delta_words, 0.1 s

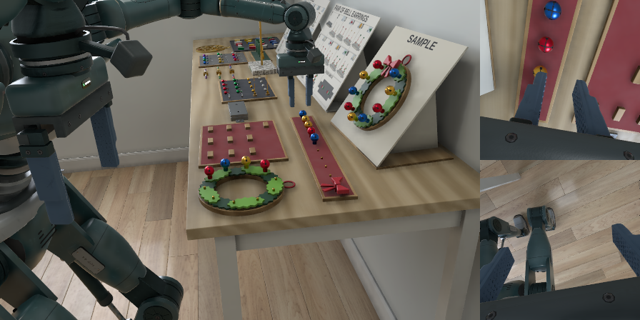R -178 208 404, 0 100 0, -11 0 -99, 110. L 131 351 1055, 0 100 0, -100 -1 -5, 31. Base. Camera 1253, -3 43 90, 100 7 0

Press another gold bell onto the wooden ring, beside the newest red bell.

R right 0 L right 20 down 20 away 19 tipaway 0 B500500500
